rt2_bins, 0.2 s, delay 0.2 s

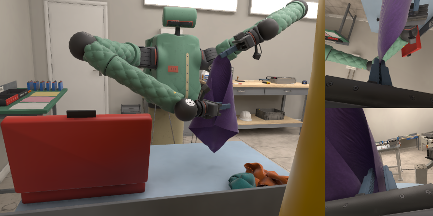R 703 40 294, -33 94 0, 94 33 -1, 22. L 660 30 501, -16 -83 -53, 98 -19 -1, 2. Base. Camera 1623 -450 504, -95 23 -22, 22 97 4

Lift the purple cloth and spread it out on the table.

0 129 123 116 128 127 116 203 128 128 128 128 128 128 254 128 128 128
